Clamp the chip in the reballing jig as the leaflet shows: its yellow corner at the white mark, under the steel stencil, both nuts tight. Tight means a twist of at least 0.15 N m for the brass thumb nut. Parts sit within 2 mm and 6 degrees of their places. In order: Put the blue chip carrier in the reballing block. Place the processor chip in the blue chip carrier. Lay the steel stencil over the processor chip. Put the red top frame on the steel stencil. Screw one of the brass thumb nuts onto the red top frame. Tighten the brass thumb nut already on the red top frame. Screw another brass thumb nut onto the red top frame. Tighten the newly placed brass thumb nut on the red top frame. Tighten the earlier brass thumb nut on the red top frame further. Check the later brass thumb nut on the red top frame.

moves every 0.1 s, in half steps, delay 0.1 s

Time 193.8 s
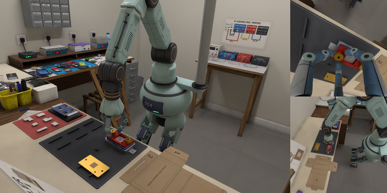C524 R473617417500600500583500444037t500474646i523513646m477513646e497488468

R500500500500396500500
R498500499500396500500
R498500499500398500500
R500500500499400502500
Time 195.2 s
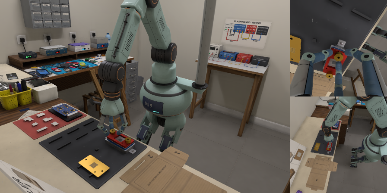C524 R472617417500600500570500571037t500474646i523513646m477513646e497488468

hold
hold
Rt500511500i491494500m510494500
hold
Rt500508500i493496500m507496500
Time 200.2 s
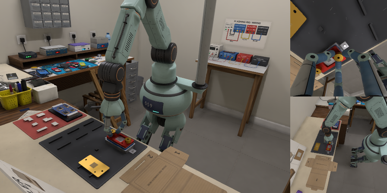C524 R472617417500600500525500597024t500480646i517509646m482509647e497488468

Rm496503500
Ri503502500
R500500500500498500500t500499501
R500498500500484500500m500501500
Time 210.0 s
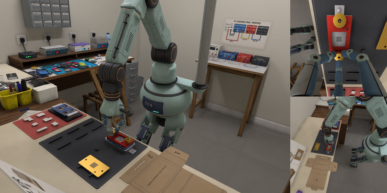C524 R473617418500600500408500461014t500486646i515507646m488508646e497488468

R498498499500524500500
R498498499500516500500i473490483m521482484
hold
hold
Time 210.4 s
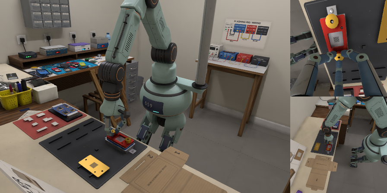C524 R473617418500600500403501476015t500486646i515506646m488508646e497488468

R498500499499512502500
R498500499499522502500
R498498499500526500500i472491483m520481484
R498498499500526500500
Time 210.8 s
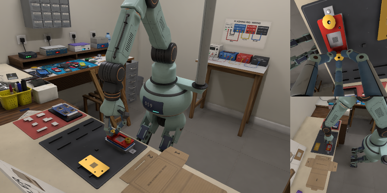C524 R473617418500600500401500484015t500486646i515506646m488508646e497488468

R498498499500526500500
R498498499500526500500
R498500499500528500500
R498500499500524500500
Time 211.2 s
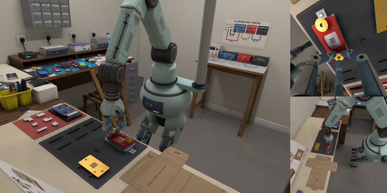C524 R473617418500600500400500503015t500485647i515506646m488508646e497488468

R498498499499516502500
Ri472493483m519480484
R498500499500502500500
hold
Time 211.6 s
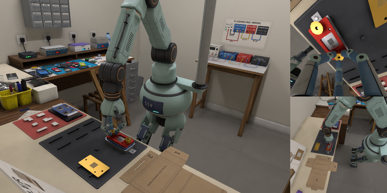C524 R473617418500600500401500514015t500486646i515506646m488508646e497488468

hold
R498500499500514500500
R498500499500526500500
R498498499500530500500t501521488i471493483m519479484
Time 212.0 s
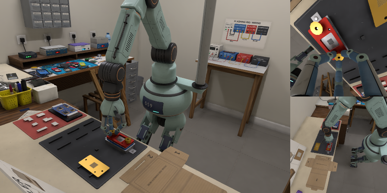C524 R473617418500600500402500518015t500486646i515506646m488508646e497488468

R498498499500530500500
R498500499499530502500
R496500500499530502500t501521488m523489485
R494500506500530500500t501518489i472491481m519507493
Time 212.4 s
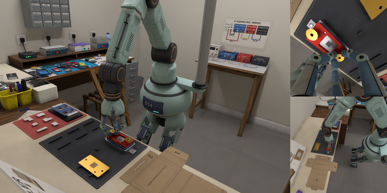C524 R473617417500600500408500538013t500488645i513507646m488490641e497488467

R494500513501528498500t500518490i478486483m520505491
R494500513501518498500
R494500510502508501500
hold
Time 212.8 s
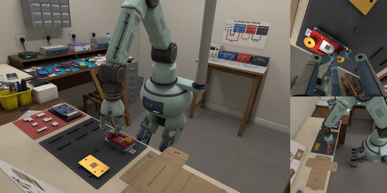C524 R473617416500600499416501554008t500490645i513502644m491490640e497488467

hold
R493500512t500513492i482493489m513499493
Rt500505498i493498497m505501498
Rt500499500i501501500m499501500
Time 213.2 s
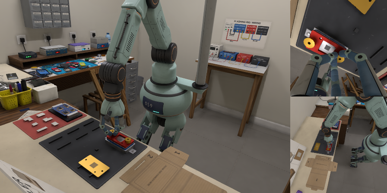C524 R473617416500600499417500555010t500489645i513502644m491489640e497488467

Rt500498499i502502500m497503500
Rt500497499i503504500m496504501
Rt500490499i509510500m486515505
Rt500488500i510511501m484524508
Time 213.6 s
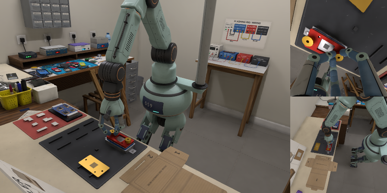C524 R473617417500600500417500555018t500483646i517503645m489488638e497488468

Ri507510501m481528509
Rt500497501i501504501m488523506
Rt500501501i498501501m499507502
Rm505498500
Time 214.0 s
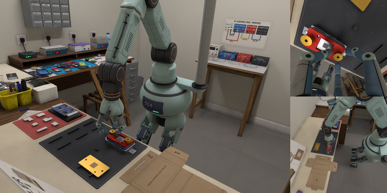C524 R472617418500600500417500555044t500472646i525514646m472515646e497488468

Rt500501500
hold
hold
hold
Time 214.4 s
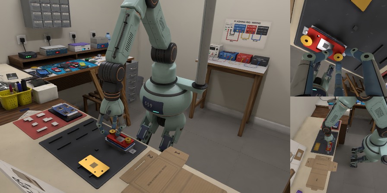C524 R472617418500600500417500555038t500474647i523514647m476514647e497488468

R503502499
hold
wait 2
Rt500512500i490494500m510494500
hold
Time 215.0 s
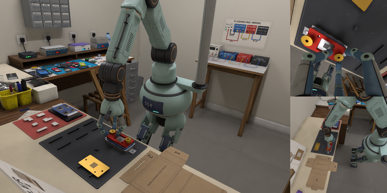C524 R473617417500600500417500555037t500474647i523513647m477513647e497488468

Rt500512500i489493500m511494500
Rt500503498i496497498m504498498
Rt500511493i485492490m514492490
Rt500518488i477487482m523487482
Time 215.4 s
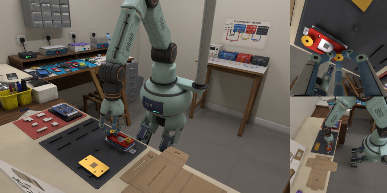C524 R473617417500600500417500555016t500485646i514508647m486508646e497488468

R500498500500504500500t500520487i474486480m524486481
R500498500500510500500t500520488i475486481m524486482
R500498500500514500500
R500496500500516500500i474486481
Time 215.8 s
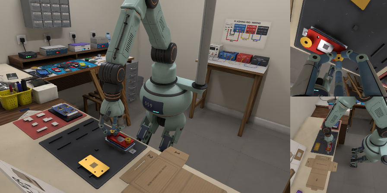C524 R473618417500600500419500559012t500487645i513506645m488508644e497488467

R500496500500516500500i474487481m523485482
R500496500500516500500
R500496500500516500500
R498496499500516500500i472489480m521483482
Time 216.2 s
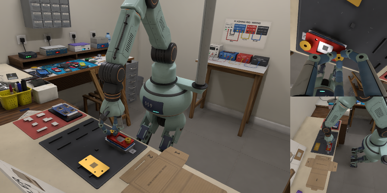C524 R473618418500600500427500568012t500487645i514505645m489509644e497488467

R498496499500514500500
hold
Ri471491480m520481483
hold
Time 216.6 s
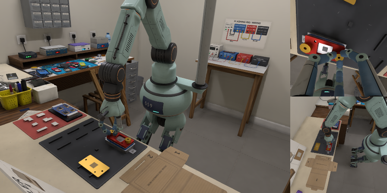C524 R473618418500600500432500573012t500487645i514504645m490509644e497488467

hold
R498496499500508500500i470492480m519480483
R498496499500514500500
R498496499500516500500
R498496499500516500500i470493480m519478482
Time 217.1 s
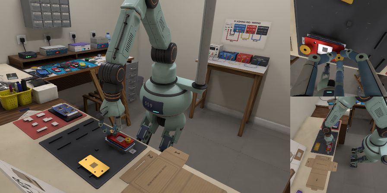C524 R473618417500600500437500577012t500487645i514504645m490510644e497488467

R501496503500516500500i471494481m520477481
R501496503500516500500i472495482m520476481
hold
hold
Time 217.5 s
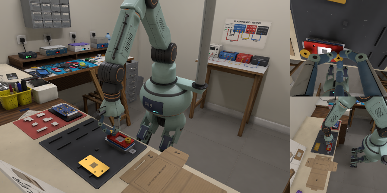C524 R472618417500600500445500584012t500486645i513503644m489511645e497488467

Rt500515491i479494487m518482485
Rt500505497i492499496m506493496
Rt500499500i501501500m499500500
Rt500497500i502502500m497501500
R502498501t500496500i503503500m495502500
Rt500488501i509509501m488504501
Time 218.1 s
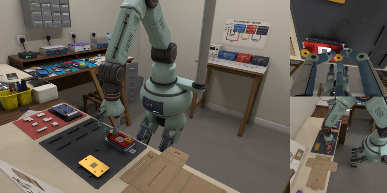C524 R472617417500600500446500584018t500483645i516504645m487512645e497488468

Rt500489501i511511501m489503501
Ri507508501m492501501
hold
Ri500501501
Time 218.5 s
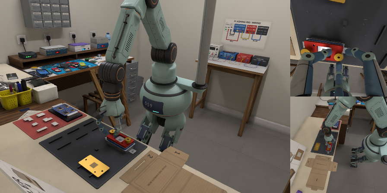C524 R473617417500600500446500584041t500472646i525514646m476514646e497488468

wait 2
Rt500511500i491494500m509494500
Ri489494500
Rt500511500i489494499m510494500
Rt500503500i497498499m503499500
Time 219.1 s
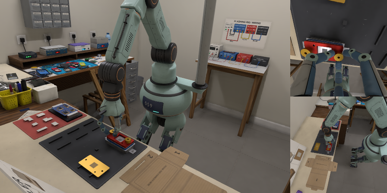C524 R473617417500600500446500584024t500481646i517510647m483510646e497488468

Rt500506497i491495495m508495496
Rt500515491i480488487m519489487
Rt500517491i479487486m521488486
Rt500516492i480488487m519489488
R500498500500504500500t500515492m519490488
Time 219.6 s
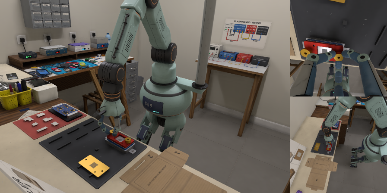C524 R473617417500600500446500584019t500483646i515509646m485508645e497488467

R500498500500512500500
R500500500500516500500
R500500500499516502500
R500500500500516500500
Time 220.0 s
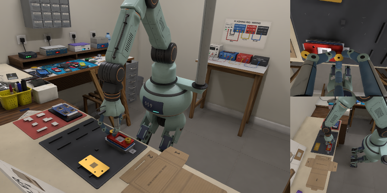C524 R473617417500600500452500588018t500483645i516508646m486509645e497488467

R500500500500516500500
R500498500500518500500t500516491i477490486m518486487
R500498500500518500500t500519490i474489484m521484485
R500500500500518500500t500521488i471488481m523482482
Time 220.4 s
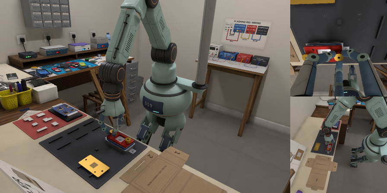C524 R473617417500600500463500593018t500483645i517507646m487510645e497488468

R500500500500518500500t500522487i470487480m524481481
R498500499500518500500i469488480
R498498499500518500500i469489479m522480481
R499498502500514500500
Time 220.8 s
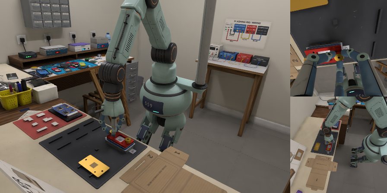C524 R473618417500600500476500597018t500483645i517506645m488511645e497488467

Ri468491479m521478481
hold
Ri467492480m520477481
hold
Rt501522487i467493480m520476481
hold
Rt501522487i467494480m520475481
hold
Rt501522487m519474481
Rt500513494i480495491m512485491
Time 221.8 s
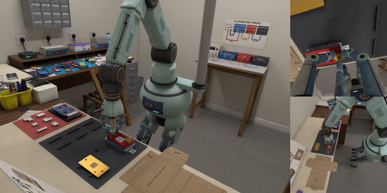C524 R473617417500600500481500598018t500483645i517506645m487511645e497488468

Rt500501499i498499499m502499499
Rt500498500i502501500m499501500
R500500500t500497500i503503500m497502500
Rt500492500i506506500m492503500
Rt500491500i507508500m489503500
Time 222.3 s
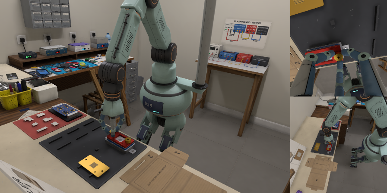C524 R473617418500600500481500598025t500479646i520507646m485513645e497488468

Rt500494501i505506501m492501501
Ri502503501
Ri500501501m498500501
hold
Ri500501500
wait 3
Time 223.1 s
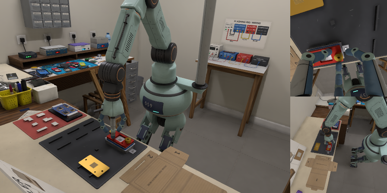C524 R473617417500600500482500598041t500472647i525514647m476515646e497488468

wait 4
R500492500
R500486500500498500500
R500480500500488500500
R502478497500478500500
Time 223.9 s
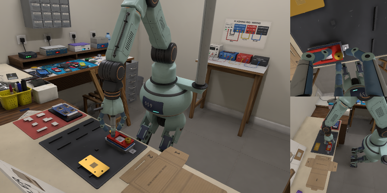C524 R473615418500600500480500598041t500472647i525514647m476515646e497487468

R510480492500474500500
R518484490500474500500
R528490482500474500500
R535494474500474500500
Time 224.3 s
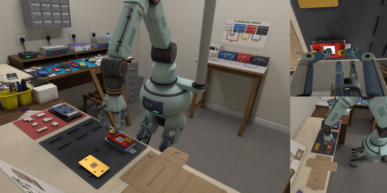C524 R476611415500600500459500591041t500472647i525514647m476515646e500485469

R539498467500472500500
R543500465500472500500
R542502467500474500500
R536504473500474500500
